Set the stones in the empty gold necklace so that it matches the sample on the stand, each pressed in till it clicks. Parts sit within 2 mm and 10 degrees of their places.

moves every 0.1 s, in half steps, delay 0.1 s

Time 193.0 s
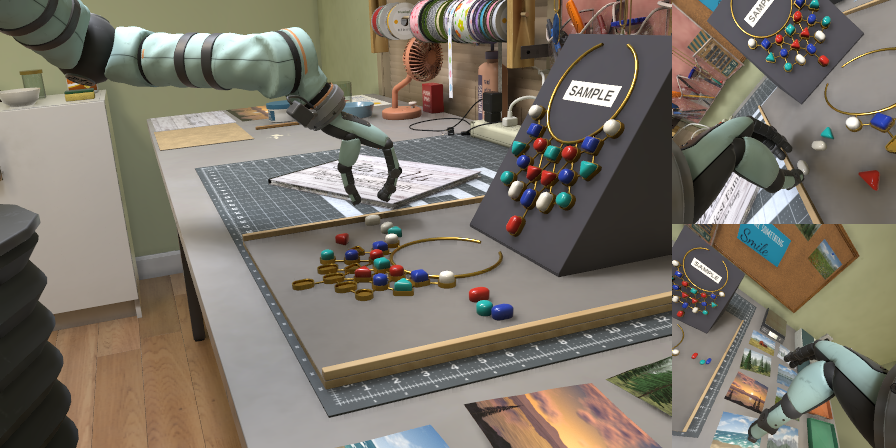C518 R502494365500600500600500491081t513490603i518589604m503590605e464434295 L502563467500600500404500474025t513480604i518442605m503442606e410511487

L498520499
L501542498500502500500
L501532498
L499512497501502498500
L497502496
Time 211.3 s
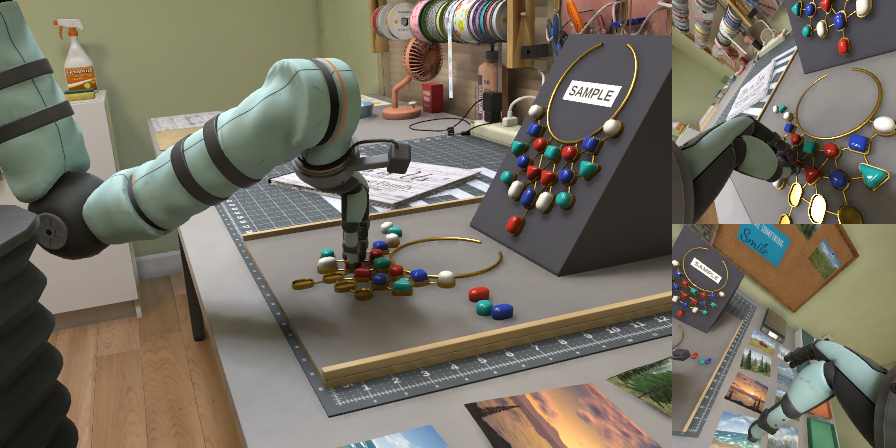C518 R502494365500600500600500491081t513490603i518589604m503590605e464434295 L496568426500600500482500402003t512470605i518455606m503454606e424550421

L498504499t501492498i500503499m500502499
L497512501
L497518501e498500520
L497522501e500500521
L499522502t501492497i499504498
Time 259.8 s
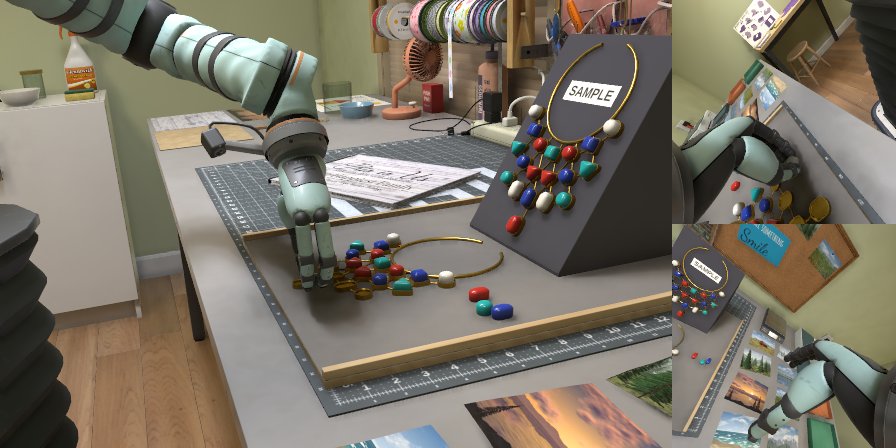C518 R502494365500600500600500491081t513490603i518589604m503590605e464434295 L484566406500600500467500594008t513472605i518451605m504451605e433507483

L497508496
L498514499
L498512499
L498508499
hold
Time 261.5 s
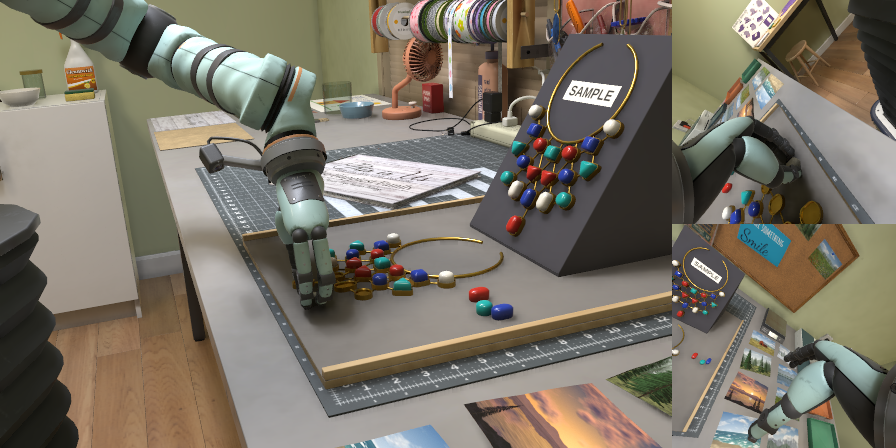C518 R502494365500600500600500491081t513490603i518589604m503590605e464434295 L484569405500600500467500594016t513476605i518447606m503447605e432510482

L498470499m500499500
L498474499
L498482499
L498488499
hold
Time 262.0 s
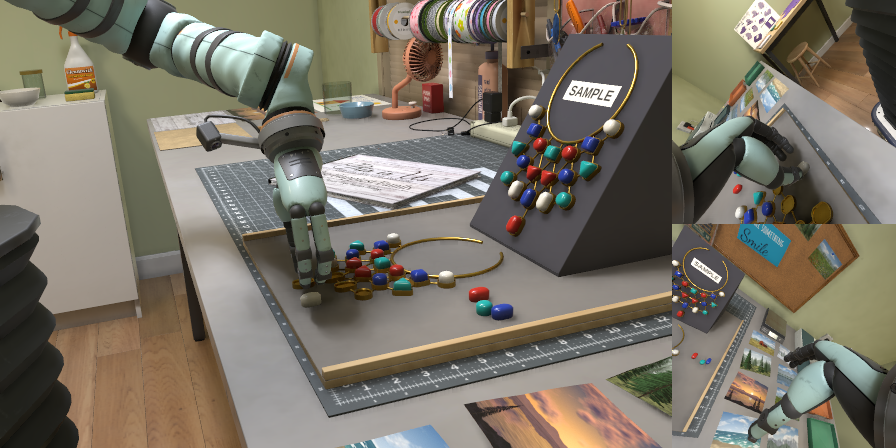C518 R502494365500600500600500491081t513490603i518589604m503590605e464434295 L484563406500600500467500594020t513477605i518444606m503445606e433506484

hold
hold
hold
L525484512
L553472527
L567468537
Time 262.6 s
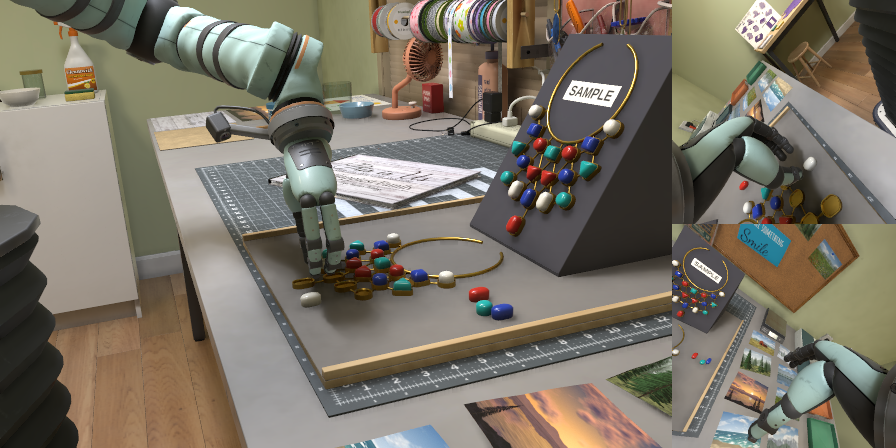C518 R502494365500600500600500491081t513490603i518589604m503590605e464434295 L488561408500600500467500594020t513477605i518444606m503445606e434505484

L570468539
L555474528
L534482517
L514490508503500499500
hold
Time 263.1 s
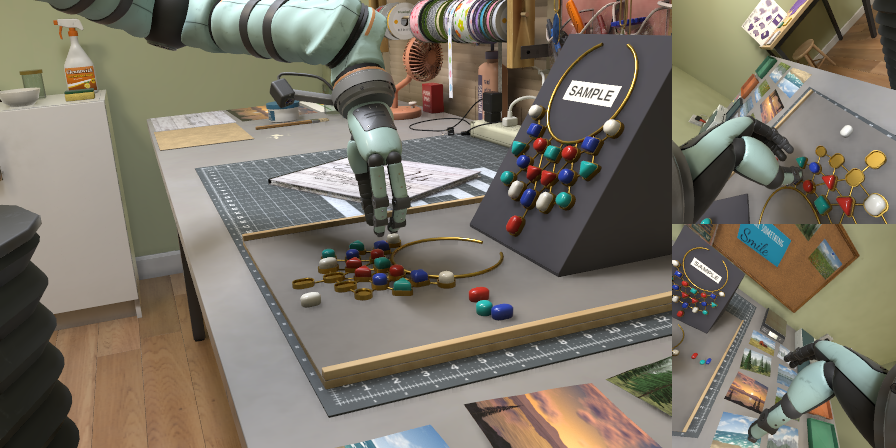C518 R502494365500600500600500491081t513490603i518589604m503590605e464434295 L503555416500600499467500594020t513477605i518444606m503445606e440501483

hold
hold
hold
L470502484500498500500
L441506470500496500500
L427516462500496500500
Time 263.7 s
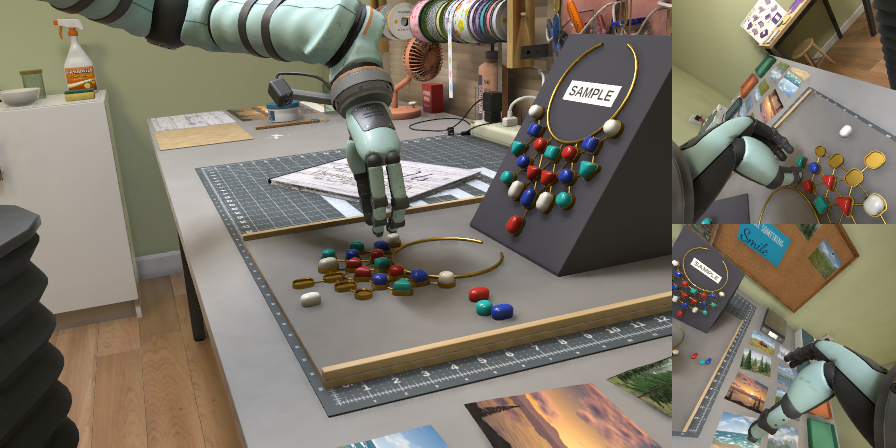C518 R502494365500600500600500491081t513490603i518589604m503590605e464434295 L501555414500600500466500594020t513477605i518444606m503445606e440501483

L425528458500496500500
L442526468498496499500e476530498
L463518480
L481510489
L493504496
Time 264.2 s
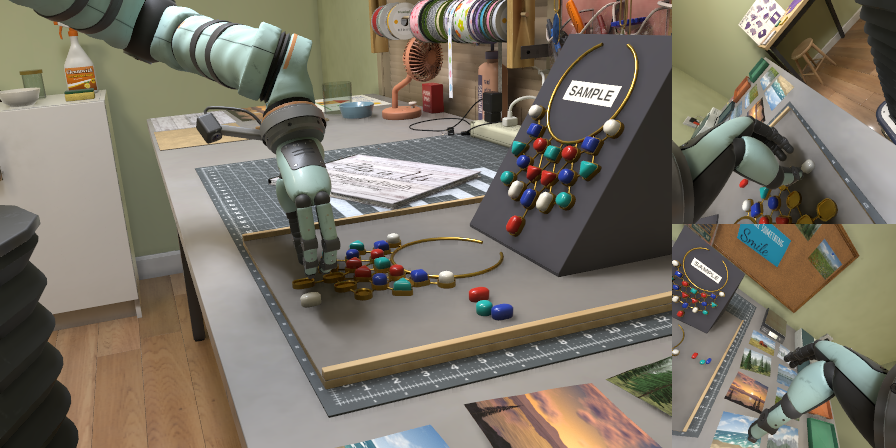C518 R502494365500600500600500491081t513490603i518589604m503590605e464434295 L485562406501600500463501593020t513477605i518444606m503445606e433505484

hold
hold
hold
L526484515
L554474530
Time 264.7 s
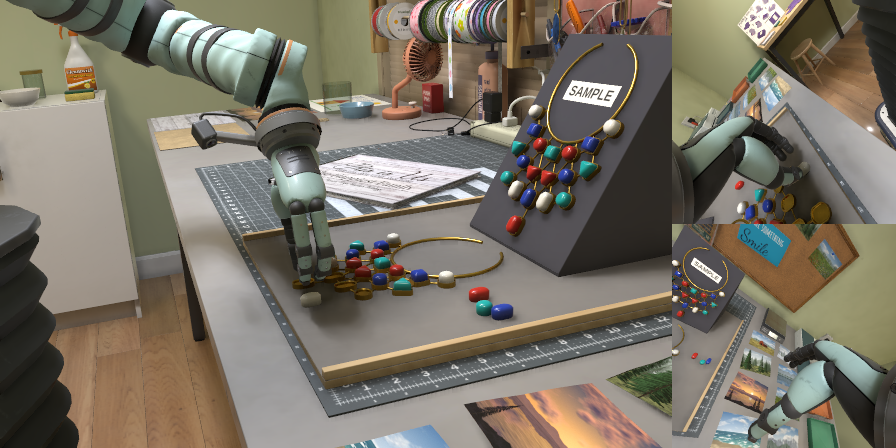C518 R502494365500600500600500491081t513490603i518589604m503590605e464434295 L485562406500600500463500593020t513477605i518444606m503445606e432506484

L567468535502498501500
L571468537
L554472530
L532480517
L514490508
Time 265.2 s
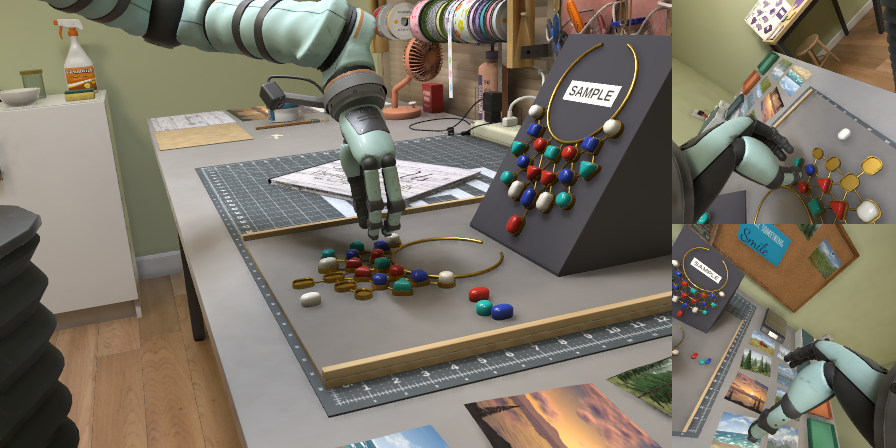C518 R502494365500600500600500491081t513490603i518589604m503590605e464434295 L502555415499600500462500593020t513477605i518444606m503445606e439500483

hold
hold
hold
hold
L470502484
L442508468500502500500
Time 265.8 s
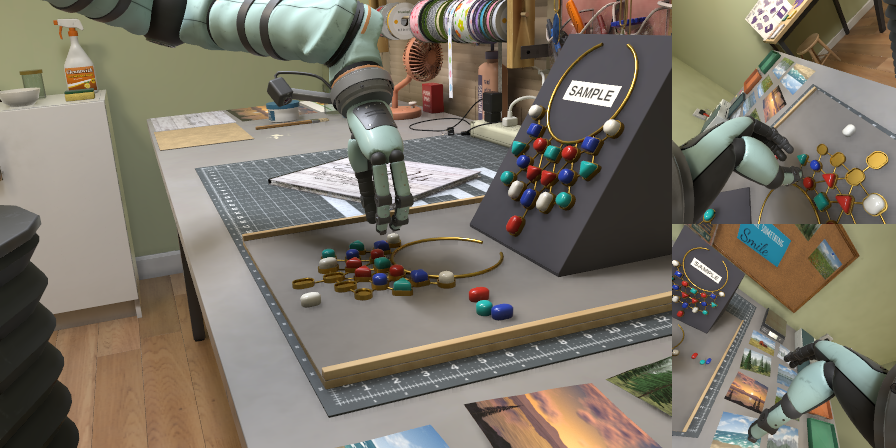C518 R502494365500600500600500491081t513490603i518589604m503590605e464434295 L502555416500600500462500593020t513477605i518444606m503445606e440500483

L428518460
L427526458
L443526466
L461520479
L481510489
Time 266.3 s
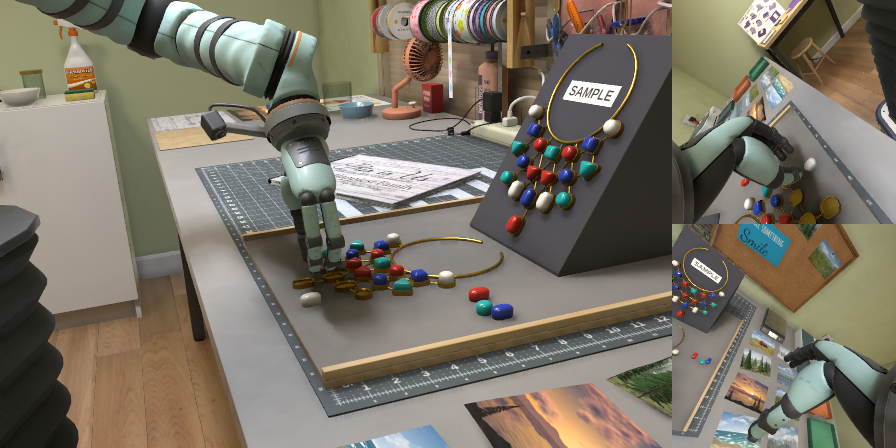C518 R502494365500600500600500491081t513490603i518589604m503590605e464434295 L485561406500600500463500593020t513477605i518444606m503445606e434503484

hold
hold
hold
hold
L525486514
L555474528e520486497
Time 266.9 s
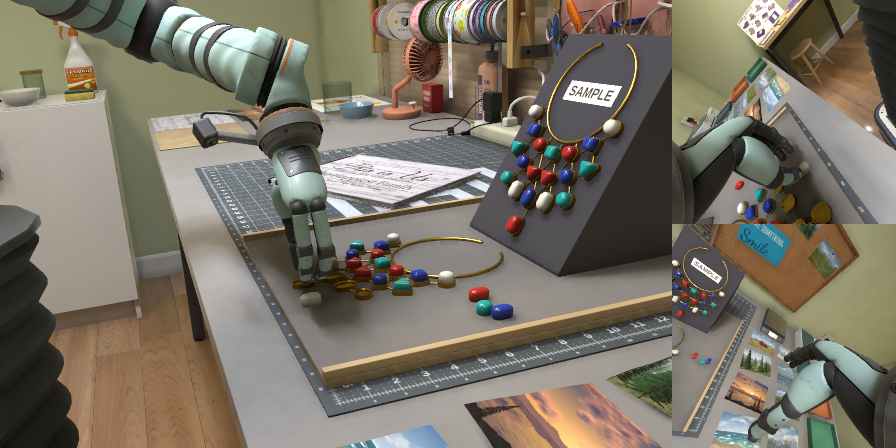C518 R502494365500600500600500491081t513490603i518589604m503590605e464434295 L485562406500600500463500593020t513477605i518444606m503445606e433505484

L569468536e523486495
L570468539
L553474529
L532480516
L514490508
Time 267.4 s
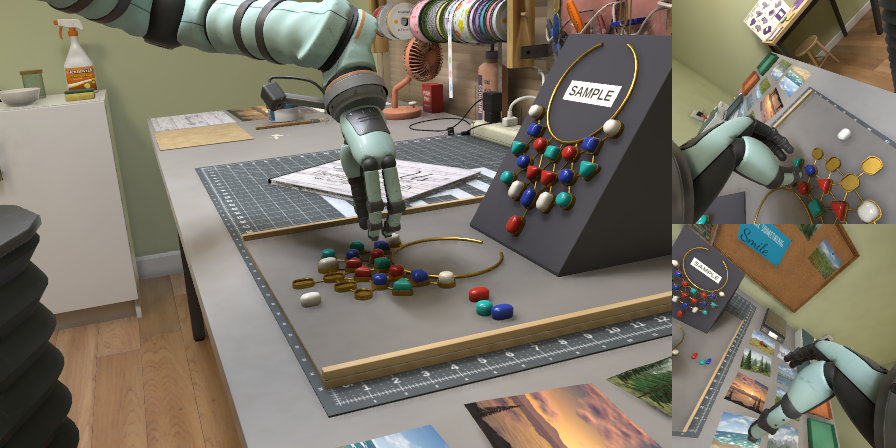C518 R502494365500600500600500491081t513490603i518589604m503590605e464434295 L502555415499600500463500593020t513477605i518444606m503445606e439501483

hold
L498498499
hold
hold
L470500484
L440506467
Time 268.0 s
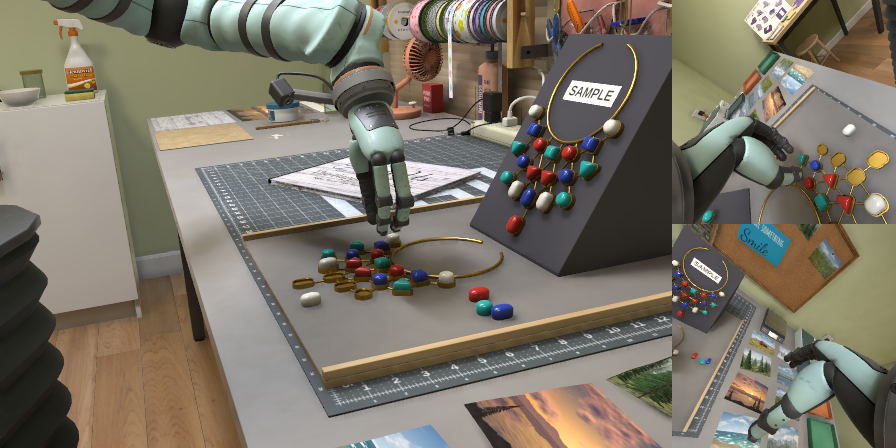C518 R502494365500600500600500491081t513490603i518589604m503590605e464434295 L502555415500600500463500593020t513477605i518444606m503445606e440500483

L426518459
L426528459
L442526468
L463518480
L481510489
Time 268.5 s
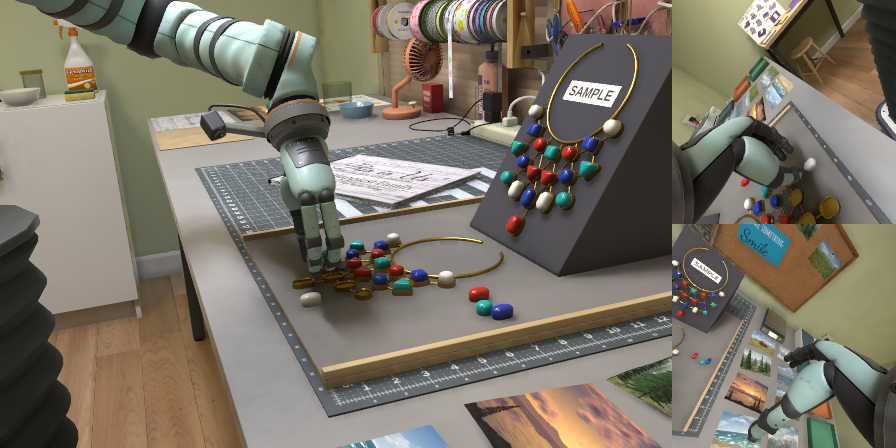C518 R502494365500600500600500491081t513490603i518589604m503590605e464434295 L485561406500600500463500593020t513477605i518444606m503445606e434503484

hold
hold
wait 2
L525486514
L554474530
L569468536
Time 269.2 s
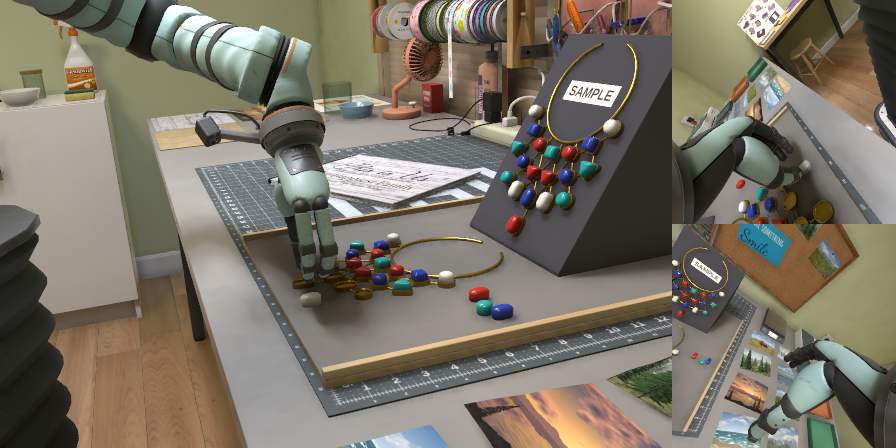C518 R502494365500600500600500491081t513490603i518589604m503590605e464434295 L486562407500600500463500593020t513477605i518444606m503445606e434504484

L571468537499500497500
L553474529
L532480517
L514488508
L502496501
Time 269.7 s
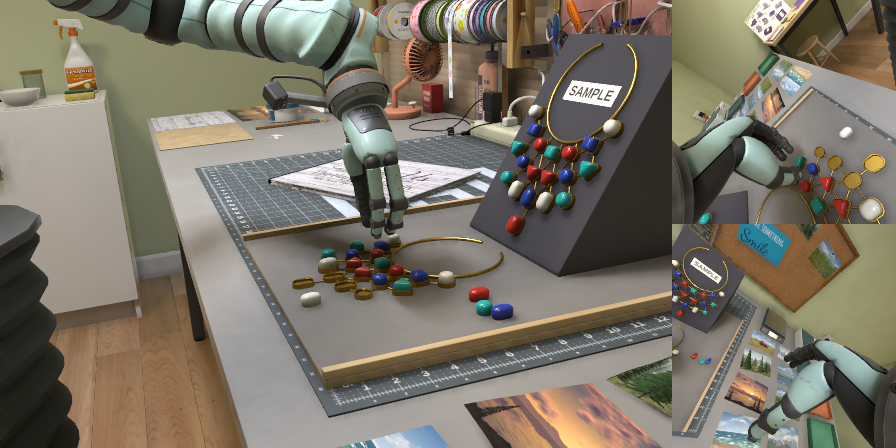C518 R502494365500600500600500491081t513490603i518589604m503590605e464434295 L502555416500600499463501593020t513477605i518444606m503445606e440499483

hold
hold
hold
L470502484
L442506468
L428516460
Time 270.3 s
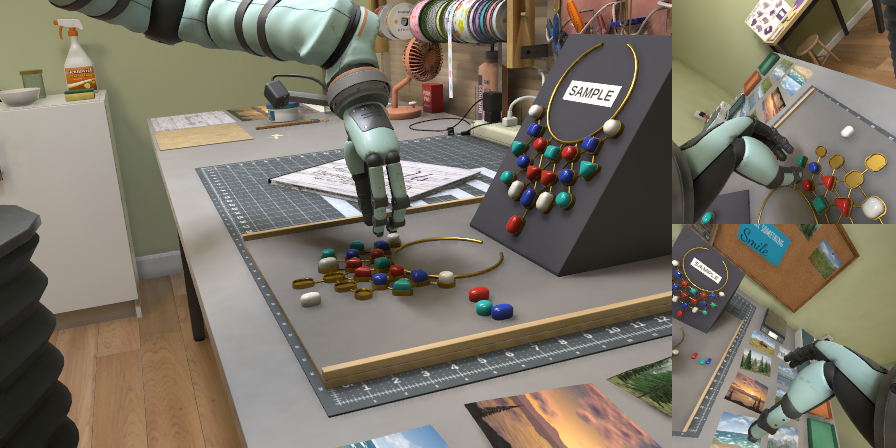C518 R502494365500600500600500491081t513490603i518589604m503590605e464434295 L500555415501600500463500593020t513477605i518444606m503445606e439499484

L426528459
L442526468
L463518480
L481510489
hold
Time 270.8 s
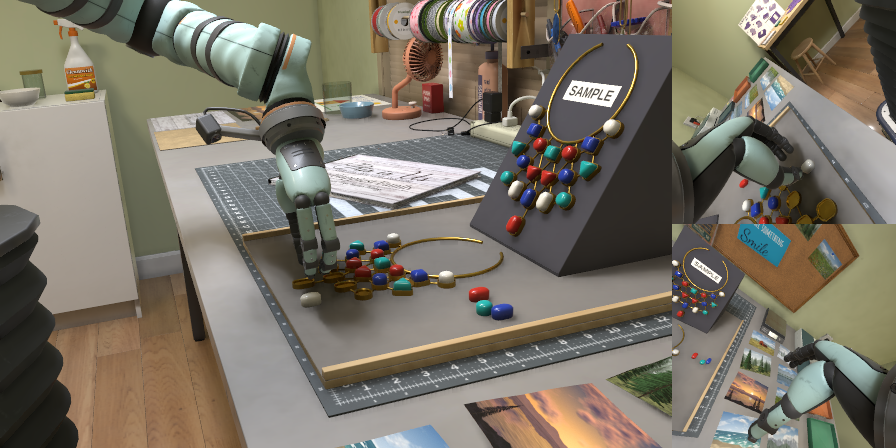C518 R502494365500600500600500491081t513490603i518589604m503590605e464434295 L485562406501600500463500593020t513477605i518444606m503445606e434503485

L499498497
hold
L498496499502500501500
hold
hold
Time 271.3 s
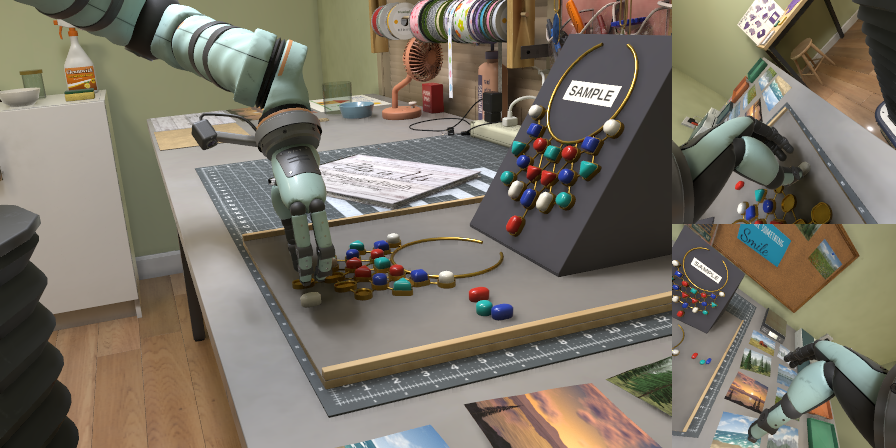C518 R502494365500600500600500491081t513490603i518589604m503590605e464434295 L484563406500600500463500593020t513477605i518444606m503445606e434504484

hold
L517486514e502494501
L535474531
L545468539
L547468540
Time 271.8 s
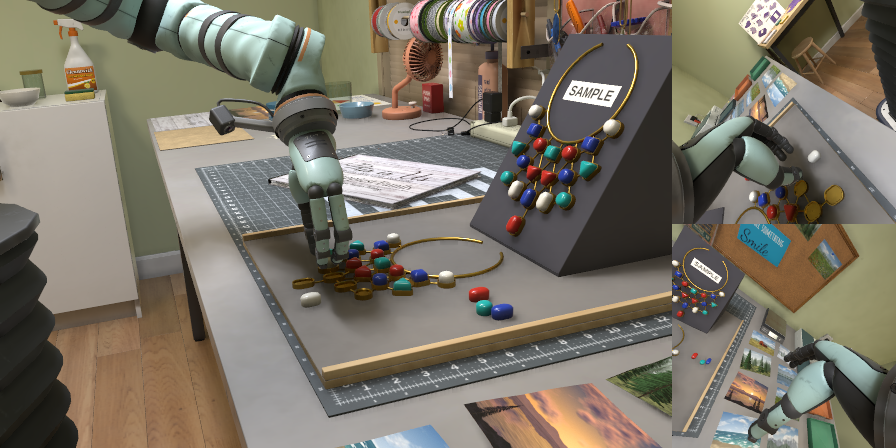C518 R502494365500600500600500491081t513490603i518589604m503590605e464434295 L489559410500600500463500593020t513477605i518444606m503445606e434501485

L536474529
L523482517
L510490508
L501496503
hold
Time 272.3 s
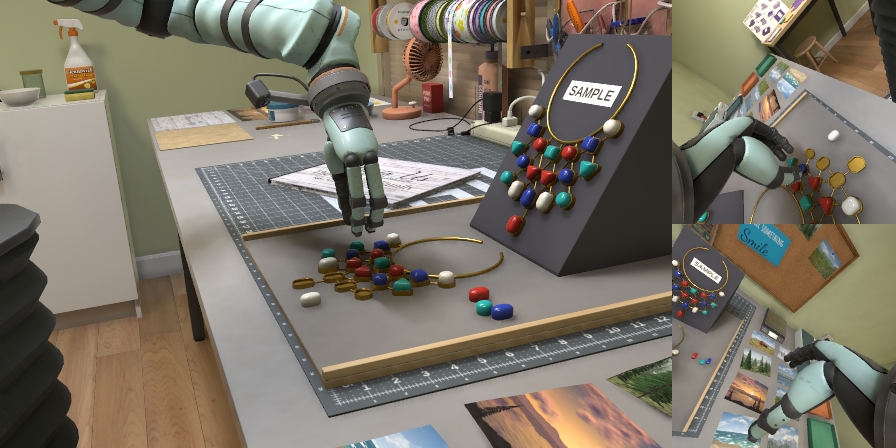C518 R502494365500600500600500491081t513490603i518589604m503590605e464434295 L497555416500600500463500593020t513477605i518444606m503445606e437497486

hold
hold
L480502482
L460508464500498500500
L450518459
L448526458
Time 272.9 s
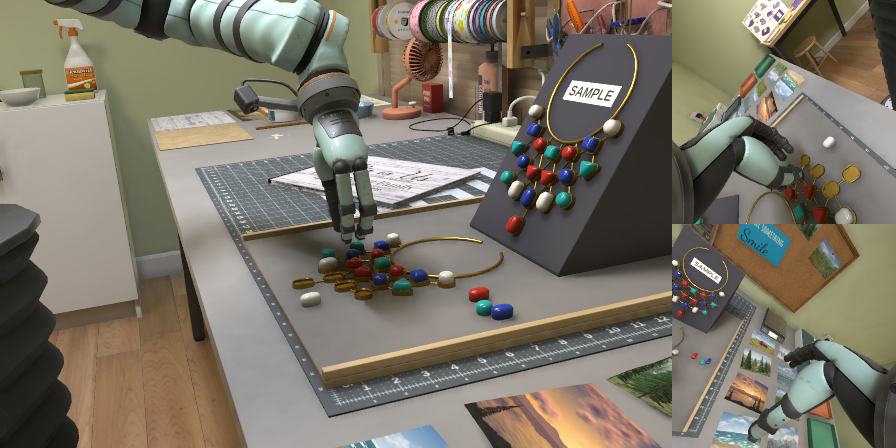C518 R502494365500600500600500491081t513490603i518589604m503590605e464434295 L493556413500600500463500593020t513477605i518444606m503445606e436498486

L459524466
L475518479500498500500
L488508489
L496502495
hold
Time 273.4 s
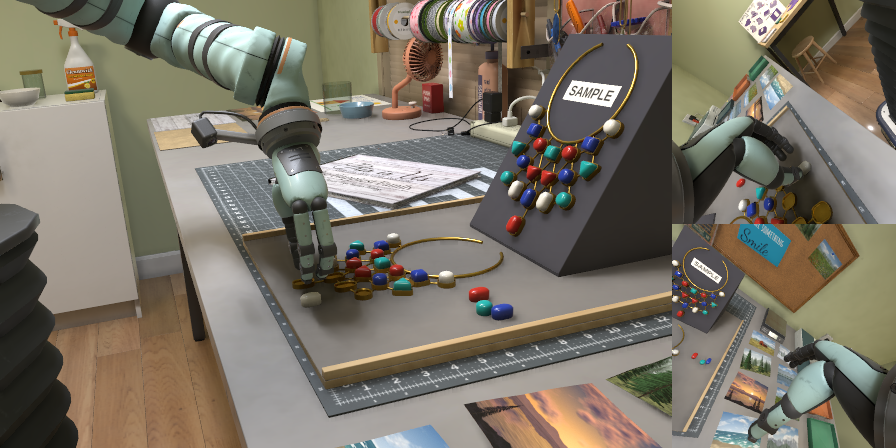C518 R502494365500600500600500491081t513490603i518589604m503590605e464434295 L484562406500600500461500592020t513477605i518444606m503445606e434504484

hold
hold
L496522498500502500500
L496544498500504500500
L496536498
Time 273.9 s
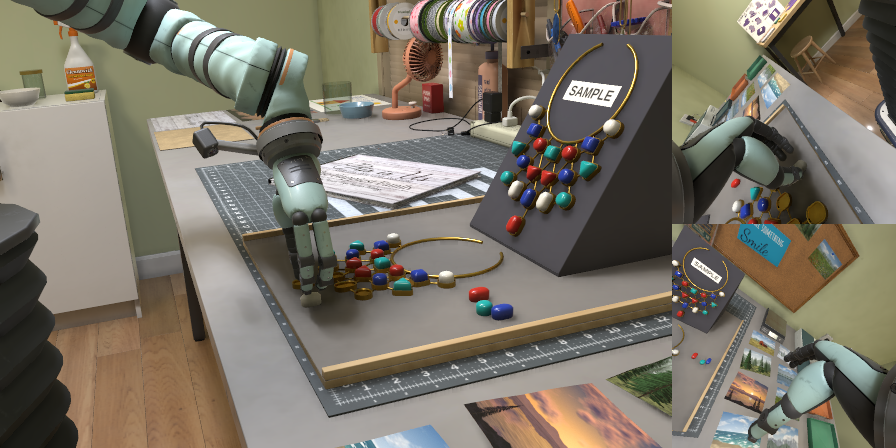C518 R502494365500600500600500491081t513490603i518589604m503590605e464434295 L484566406500600500462500593020t513477605i518444606m503445606e433505484

L498518499
L498506499
Li499500500
Lt500499499i499500499
hold
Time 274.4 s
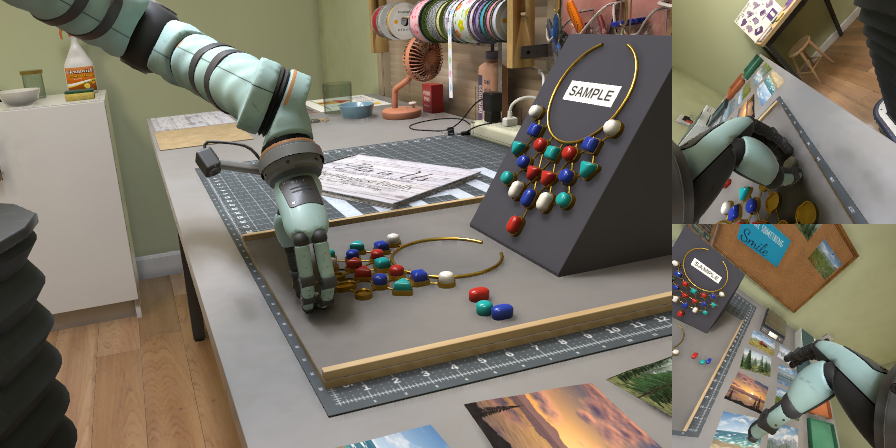C518 R502494365500600500600500491081t513490603i518589604m503590605e464434295 L484570406500600500463500593020t513477605i518445606m503445606e433508483

hold
L500498500
L500496500i500499500
L498494499t500496499i500501500m500502499
hold
Li500502500
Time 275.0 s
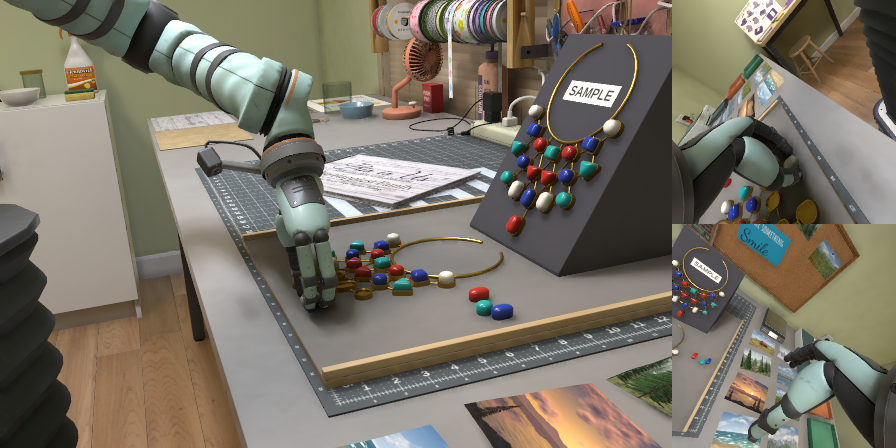C518 R502494365500600500600500491081t513490603i518589604m503590605e464434295 L484570406500600500463500593019t513476604i517444605m504445605e433508483

hold
Lt500501501m500501501
Lt500499501i500503500m500503501
Lm500504501
Lt500497500i500503500m500505500
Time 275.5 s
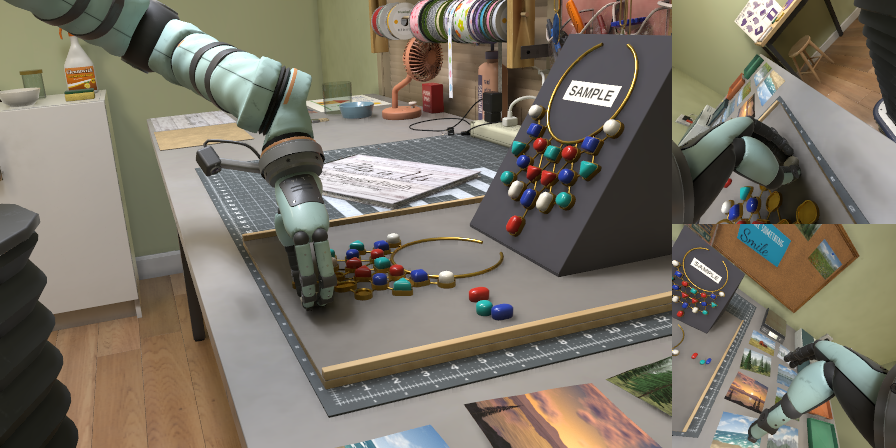C518 R502494365500600500600500491081t513490603i518589604m503590605e464434295 L484570406500600500463500593013t513474604i517447605m504448605e433508483

Lt500496501i500503501m500505500
Li500503501
Lt500501500i500505500m500500499
L498498499t500497499i500502499m500502499
Lt500492498i500504499m500503499
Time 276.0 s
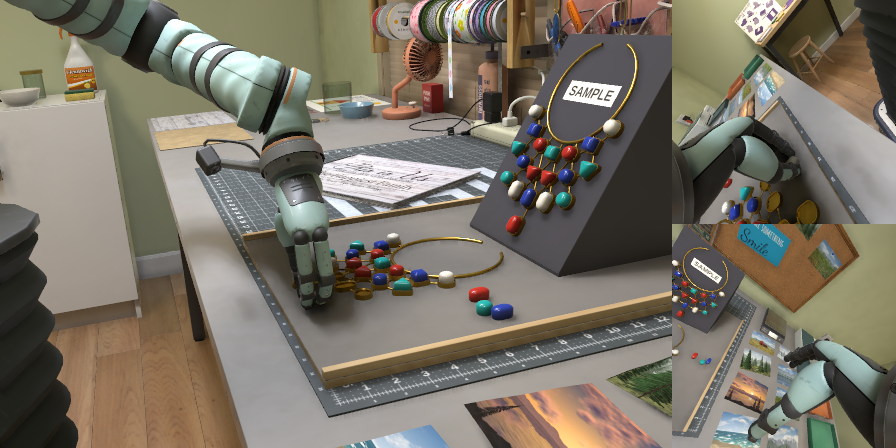C518 R502494365500600500600500491081t513490603i518589604m503590605e464434295 L484570406500600500463500593009t513473605i518451606m504451606e433508483

Lt500492498i500502499
hold
L498496499i500503499
L498492499
L499482497
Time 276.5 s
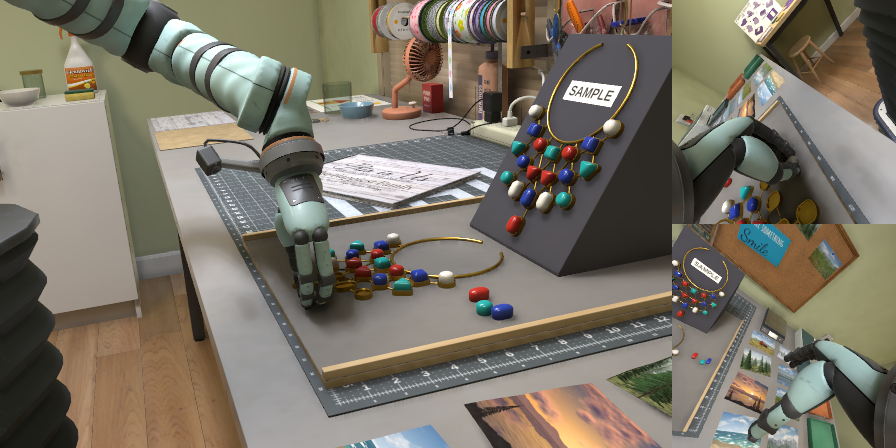C518 R502494365500600500600500491081t513490603i518589604m503590605e464434295 L484569406500600500463500593008t513471605i518450606m503451606e433508483

L504476502
L531480531500504500500
L554486555500508500500e513480505
L540492540498506499500
hold
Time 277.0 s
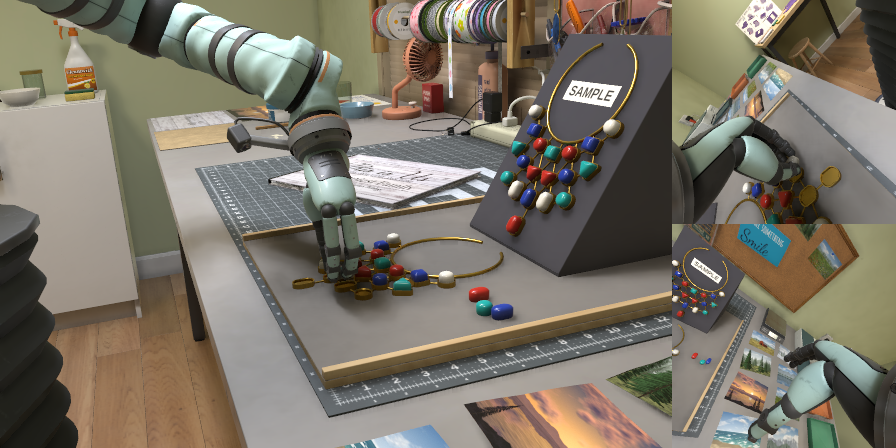C518 R502494365500600500600500491081t513490603i518589604m503590605e464434295 L492566413500600500466500594008t513471605i518450606m503451606e435503484

hold
L496498498503500499500
L496498498
hold
hold
